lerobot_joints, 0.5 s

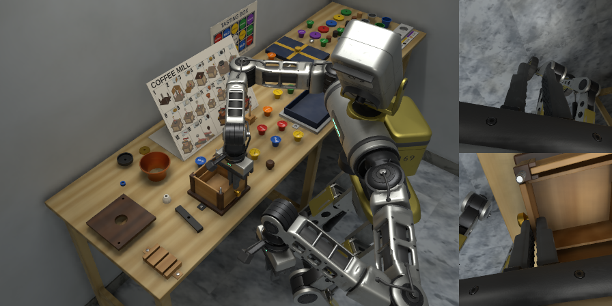R joints 87 21 -91 103 -93 89 38, 392 -29 84, 0 0 -100, 70 -72 0, 5. L joints 67 79 -49 121 -84 108 56, 341 344 182, 0 0 -100, 25 -97 0, 18. Torso joints 325. Base. Camera 501 907 1140, -7 -71 -70, -99 10 0
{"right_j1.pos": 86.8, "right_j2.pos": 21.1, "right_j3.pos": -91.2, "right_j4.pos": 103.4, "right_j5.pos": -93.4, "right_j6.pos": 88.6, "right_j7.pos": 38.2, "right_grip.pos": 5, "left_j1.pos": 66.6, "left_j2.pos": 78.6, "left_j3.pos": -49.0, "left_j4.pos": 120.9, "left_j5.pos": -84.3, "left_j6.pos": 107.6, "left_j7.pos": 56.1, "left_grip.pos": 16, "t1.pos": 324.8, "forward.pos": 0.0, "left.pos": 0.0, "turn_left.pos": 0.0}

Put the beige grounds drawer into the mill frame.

{"right_j1.pos": 86.8, "right_j2.pos": 21.1, "right_j3.pos": -91.3, "right_j4.pos": 103.3, "right_j5.pos": -93.5, "right_j6.pos": 88.5, "right_j7.pos": 37.4, "right_grip.pos": 17, "left_j1.pos": 66.7, "left_j2.pos": 78.6, "left_j3.pos": -49.0, "left_j4.pos": 120.9, "left_j5.pos": -84.3, "left_j6.pos": 107.6, "left_j7.pos": 56.1, "left_grip.pos": 16, "t1.pos": 324.6, "forward.pos": -0.3, "left.pos": 0.0, "turn_left.pos": 0.0}
